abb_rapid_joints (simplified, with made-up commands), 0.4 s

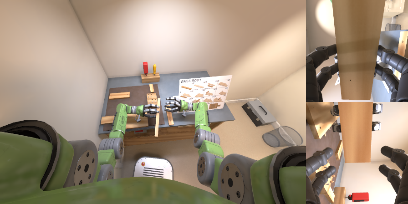R joints 14 12 27 33 133 -131 -61, 515 -58 161, 0 100 0, 0 0 100, 79, tips 18 -47 146, 18 48 147, -18 48 146, -18 -48 146. L joints 10 -12 45 42 131 -124 -63, 448 10 161, 0 -100 1, 1 -1 -100, 56, tips 19 36 146, 18 -36 146, -18 -36 146, -18 36 146. Torso joints 827. Base. Camera 104 6 811, 55 5 -83, 10 -100 0
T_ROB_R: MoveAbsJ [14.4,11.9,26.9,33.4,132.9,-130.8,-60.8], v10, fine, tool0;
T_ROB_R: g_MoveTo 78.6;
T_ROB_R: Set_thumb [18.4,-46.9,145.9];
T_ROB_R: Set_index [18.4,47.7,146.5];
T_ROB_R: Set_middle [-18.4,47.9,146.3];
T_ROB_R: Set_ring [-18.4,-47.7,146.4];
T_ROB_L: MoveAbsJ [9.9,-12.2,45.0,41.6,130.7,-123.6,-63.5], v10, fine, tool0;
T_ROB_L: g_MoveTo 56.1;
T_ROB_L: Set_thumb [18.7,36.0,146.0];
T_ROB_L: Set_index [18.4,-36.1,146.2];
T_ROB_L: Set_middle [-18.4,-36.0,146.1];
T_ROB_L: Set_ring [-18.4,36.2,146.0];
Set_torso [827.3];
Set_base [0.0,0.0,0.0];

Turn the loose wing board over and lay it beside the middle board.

T_ROB_R: MoveAbsJ [14.4,11.8,27.0,33.5,132.9,-130.7,-60.8], v10, fine, tool0;
T_ROB_R: g_MoveTo 114.8;
T_ROB_R: Set_thumb [18.4,-67.1,146.3];
T_ROB_R: Set_index [18.4,67.7,146.7];
T_ROB_R: Set_middle [-18.4,67.9,146.4];
T_ROB_R: Set_ring [-18.4,-68.1,146.5];
T_ROB_L: MoveAbsJ [13.5,-16.0,53.1,48.0,118.7,-126.9,-53.4], v100, fine, tool0;
T_ROB_L: g_MoveTo 41.1;
T_ROB_L: Set_thumb [18.6,3.6,134.8];
T_ROB_L: Set_index [18.4,10.6,126.5];
T_ROB_L: Set_middle [-18.4,10.7,126.5];
T_ROB_L: Set_ring [-18.4,-11.1,126.4];
